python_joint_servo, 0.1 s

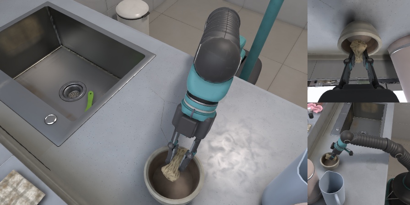R joints -19 33 36 -7 82 14, 743 210 895, 49 4 -87, -8 100 0, 19. Torso joints 134. Camera 950 299 1396, -48 -36 -80, -59 81 0
arm.servo_j([-0.338, 0.570, 0.636, -0.125, 1.436, 0.242])
arm.gripper.move(0.019)
torso.move(0.134)

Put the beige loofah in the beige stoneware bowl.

arm.servo_j([-0.332, 0.596, 0.648, -0.110, 1.440, 0.240])
arm.gripper.move(0.018)
